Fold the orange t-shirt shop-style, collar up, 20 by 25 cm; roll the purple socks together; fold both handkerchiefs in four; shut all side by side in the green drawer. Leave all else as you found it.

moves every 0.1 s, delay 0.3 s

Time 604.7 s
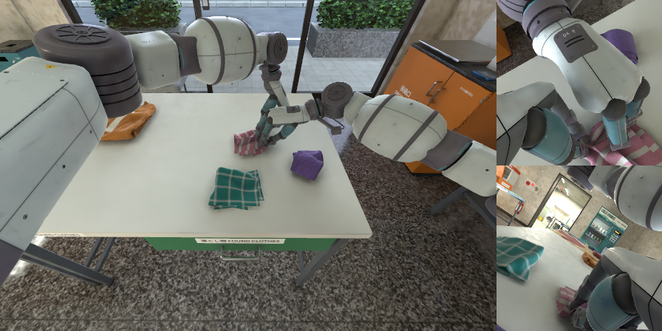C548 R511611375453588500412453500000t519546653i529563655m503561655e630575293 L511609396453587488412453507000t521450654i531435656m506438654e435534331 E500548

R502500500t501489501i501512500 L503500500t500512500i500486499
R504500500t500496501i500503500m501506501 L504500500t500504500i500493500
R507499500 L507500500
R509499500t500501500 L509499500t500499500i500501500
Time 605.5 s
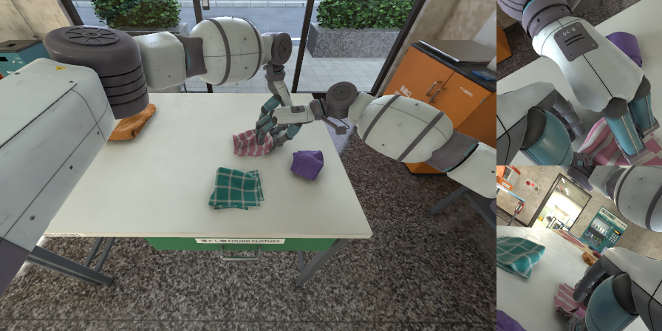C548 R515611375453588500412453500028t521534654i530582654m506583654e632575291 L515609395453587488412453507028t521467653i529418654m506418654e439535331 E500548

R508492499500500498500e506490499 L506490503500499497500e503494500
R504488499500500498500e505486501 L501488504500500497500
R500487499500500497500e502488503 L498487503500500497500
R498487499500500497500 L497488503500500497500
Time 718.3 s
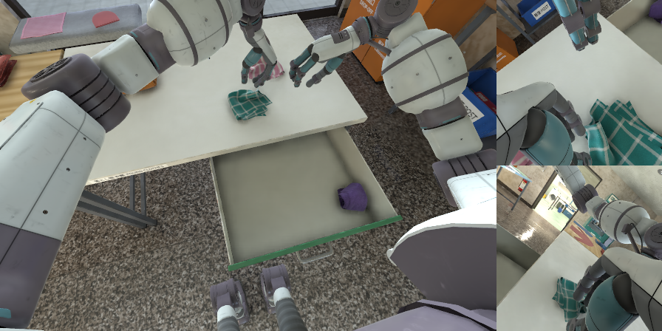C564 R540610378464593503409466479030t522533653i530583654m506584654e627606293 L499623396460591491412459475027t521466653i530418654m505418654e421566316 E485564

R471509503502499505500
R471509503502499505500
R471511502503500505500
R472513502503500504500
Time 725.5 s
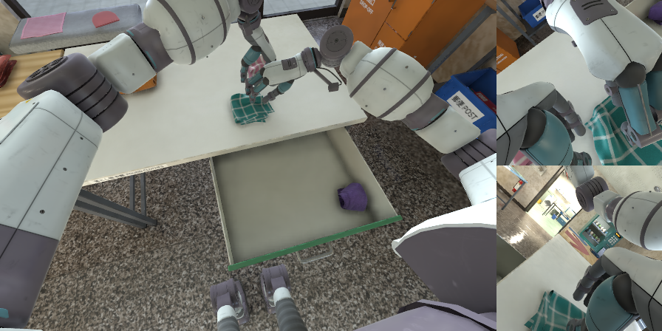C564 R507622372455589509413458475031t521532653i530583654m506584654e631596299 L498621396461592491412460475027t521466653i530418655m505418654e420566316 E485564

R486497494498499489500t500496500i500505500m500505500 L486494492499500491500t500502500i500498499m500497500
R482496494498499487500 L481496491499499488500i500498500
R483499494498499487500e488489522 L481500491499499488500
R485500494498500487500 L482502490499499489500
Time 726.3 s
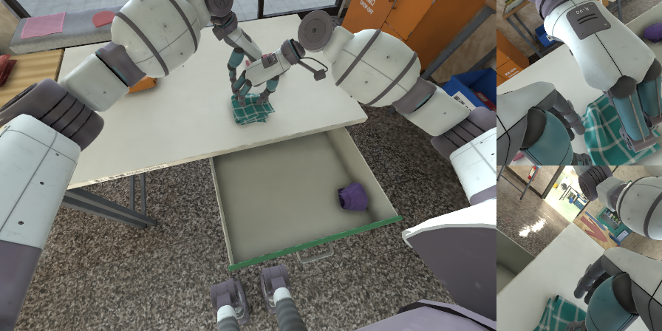C564 R499621368478597505405480475040t521528653i530588654m506588654e625591309 L490620391481598490406479474032t521468653i530416655m505415654e406573309 E485564

R482503495498499488500 L483504491499499489500
R483506496499500491500 L486507492499499491500
R485509497499500495500 L491509492499500493500
R489510499 L496510495
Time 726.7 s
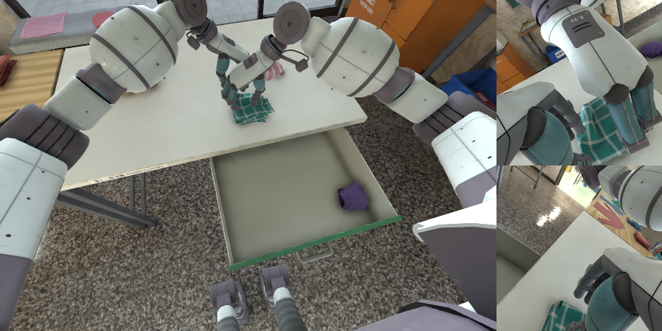C564 R493622366497600502403497474040t521528653i530588654m506589654e615589319 L483621386498599488403495474032t521468653i530416655m505415654e396580301 E485564

R492508500 L500509497
R496505500500500500500 L501506499
L500502500
R500500500
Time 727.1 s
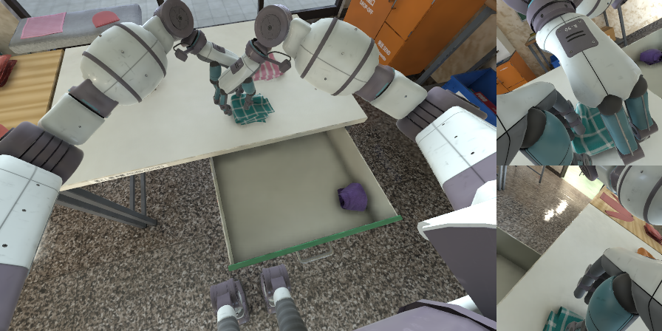C564 R488626365504600501404504474040t521528653i530588654m506589654e607590323 L480625384507599488404503474032t521468653i530416655m505415654e391586295 E485564

hold
hold
R500503500 L501502500
R501506500 L501505500
R501509499 L502508499
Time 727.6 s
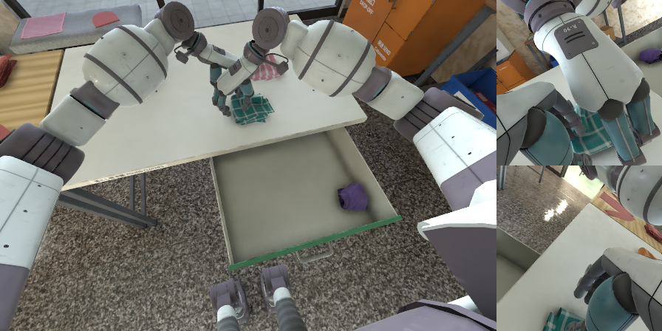C564 R487626365504600501404504474040t521528653i530588654m506589654e606590324 L480626384506599488404503474032t521468653i530416655m505415654e391587294 E485564

R501510499 L502510499
R501510499 L502511499
R501510499 L502510499
R501511499 L503510499
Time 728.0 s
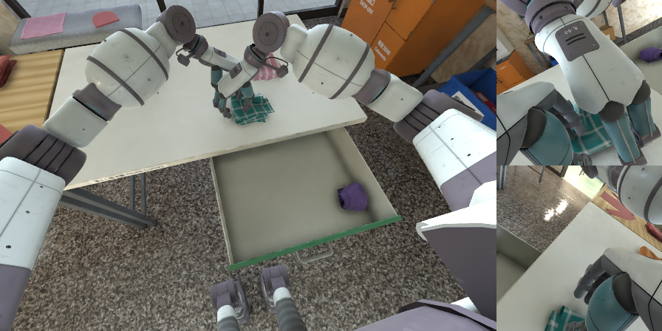C564 R487629364504600501404504474040t521528653i530588654m506589654e606591323 L481628383506599487404503474032t521468653i530416655m505415654e391587294 E485564

R501511499 L502510500
R501509500 L502508500
R500506500 L501505500
hold
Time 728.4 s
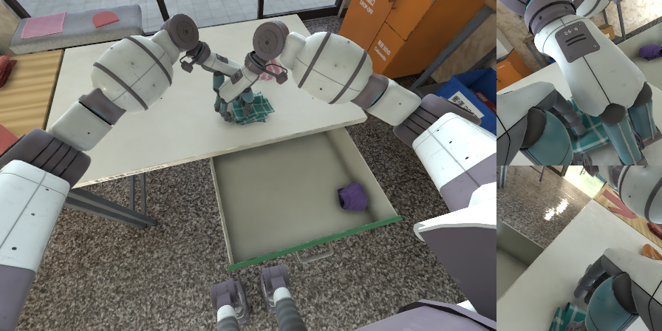C564 R488634364504600501404504474040t521528653i530588654m506589654e607593322 L482633383506599487404503474032t521468653i530416655m505415654e392590293 E485564

Lm500499501
Lm500499502
hold
Rt500503499i500500501m500499500 Lt500498500i500502500
Rt500506499i500496500m500495500 Lt500495500i500505500m500503501
Rt500506500 Li500506500m500504500
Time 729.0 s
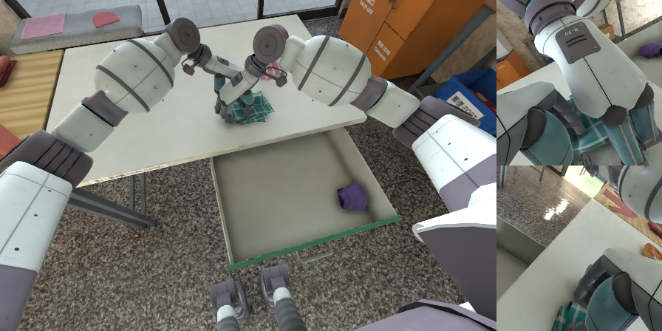C564 R488635364504600501404504474040t521527653i530588654m506589654e607594321 L482634383507599488404503474031t521468653i530416655m506417654e393591293 E485564

Ri500495500m500495500 Lt500496500i500506500m500505500
Rt500503500i500495500m500495500 Lt500496500i500506500m500504500
Rt500504500i500495500m500495500 Lt500496500i500506500m500504501
R501503501t500504500i500495500m500495500 Lt500496500i500506500m500504501
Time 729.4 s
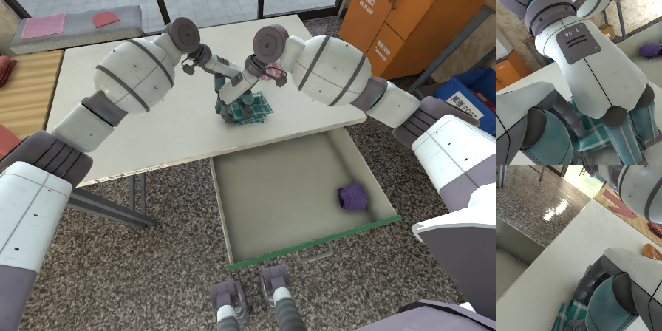C564 R487635364503600501403503474032t521532653i530586654m506584654e607594321 L482634383507599488404503474022t521464653i530421655m506420654e393591293 E485564

Rt500504500i500495500m500495500 Lt500496500i500506500m500504501
Rt501504500i500495500m500495500 L499504500t500496500i500506500m500504501
Rt501505500i500494500m500495500 Lt500495500i500507500m500504501
Rt500505500i500494500m500495500 Lt500494499i500507499m500504500
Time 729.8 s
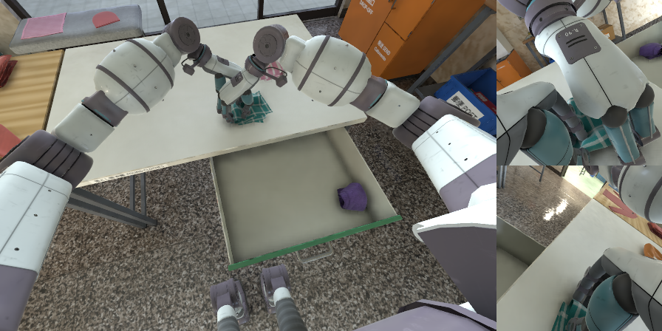C564 R488635364503600501403503474024t521535653i530580655m506578654e607594321 L482634383507599488404503474012t522460653i530428655m506426654e393591293 E485564

Rt500505500i500494500m500495500 Lt499494499i500508498m500505500
Rt500506500i500494500m500495500 Lt499498499m500505500
Rt501506500i500494500m500494500 Lt500493498m500501499
Rt501507500i500493500m500494500 Lt501481494i499511496m500504498
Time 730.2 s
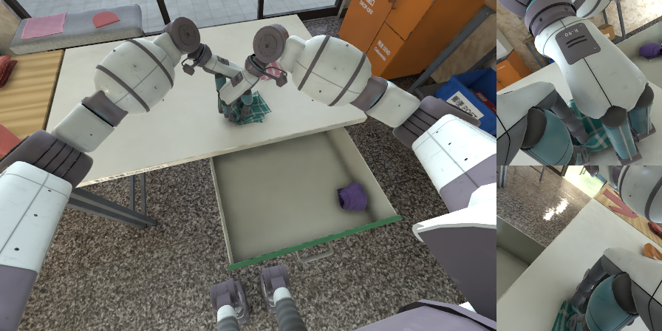C564 R488635364504600501404504474014t521539654i530574655m506573655e607594321 L482634383507599488403503474005t522457654i530433656m506430654e393591294 E485564

Rt501507499i500492499m500494499 Lt503469488i499518492m500507496
Rt501508499i500492499m500493499 Lt503466486i499521490m501509496
Rt501508498i500493498m500497499 Li499522490
Rt503520493i499486494m501494496 Lt504467486i500523490
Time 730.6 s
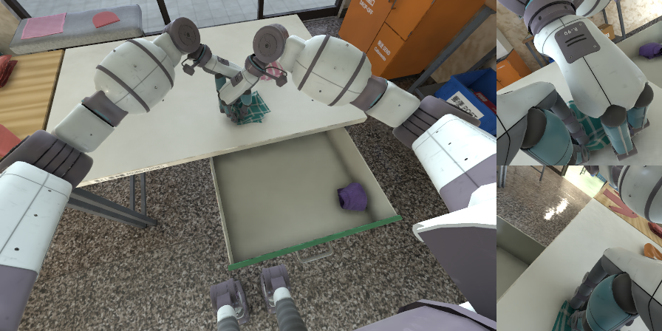C564 R488635364504600501404504474004t521543654i530568656m506567655e607594321 L482634383506599488403503474000t522456653i530437655m506434653e393591293 E485564

Rt504532487i499478490m501489494 Lm500503499
Rt505535485i499476489m501488494 Li498524489
Lt504467486
Lm500503499
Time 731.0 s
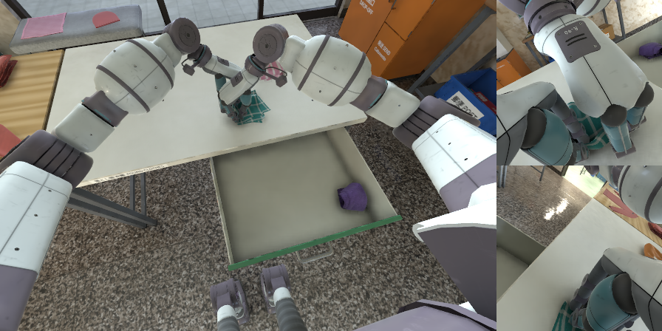C564 R488635364504600501404504474000t520547654i529565655m506565655e607594321 L482634383506599488404503474000t522454653i530436655m507439651e393591293 E485564

hold
Li499525489
hold
Lt504466486
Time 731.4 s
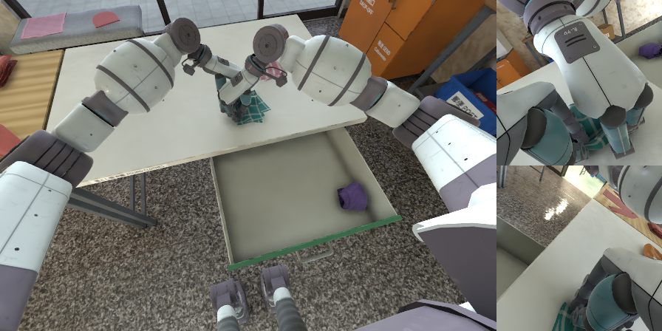C564 R487635364503600501404504474000t520548653i529564655m505564655e607594321 L482634383506599488404503474000t521454653i530436655m506440651e393591294 E485564

Lm500504498
hold
hold
hold
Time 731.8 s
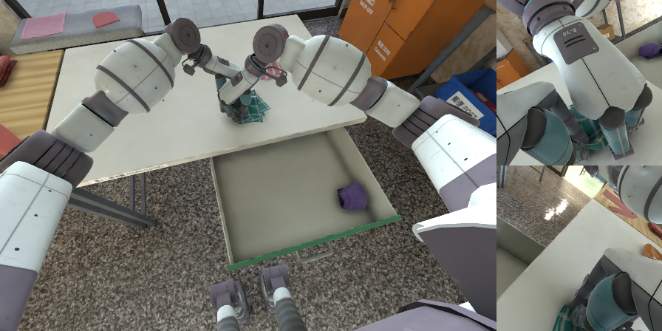C564 R487635364503600501404503474000t521548653i529565655m505564655e607594321 L482634383506599487404503474000t521454653i529436655m506440651e393591294 E485564

Lt505466485i499526488
hold
L499502502
R502500500 L499499502
R503497500 L500496501
